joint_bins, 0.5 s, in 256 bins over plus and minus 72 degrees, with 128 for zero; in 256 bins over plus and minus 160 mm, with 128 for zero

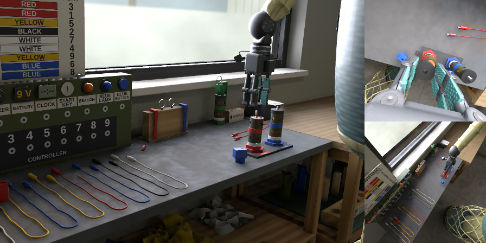R joints 142 46 0 126 -82 -34 59, 536 -411 180, 0 1 -100, -20 -98 -1, 42. Torso joints 845. Base. Camera 5 784 423, 54 -80 -24, -82 -57 5

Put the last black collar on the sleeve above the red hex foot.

130 130 125 127 128 128 125 75 128 128 128 128
